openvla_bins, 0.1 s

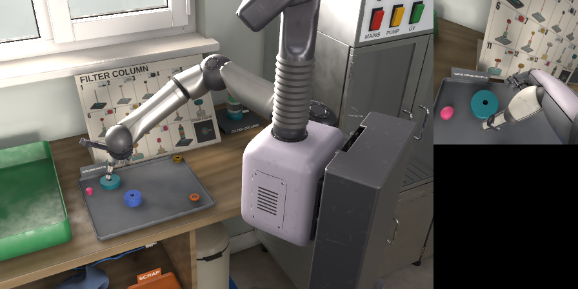R -295 66 1305, -33 77 55, 17 -52 84, 78, tips 12 -6 104, 18 84 106, 3 84 105, -11 85 102. Base. Camera 811, -1 -85 -53

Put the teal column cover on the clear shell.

128 128 128 128 128 128 212 128 127 128 126 130 128 129 110 118 129 109 123 128 128 128
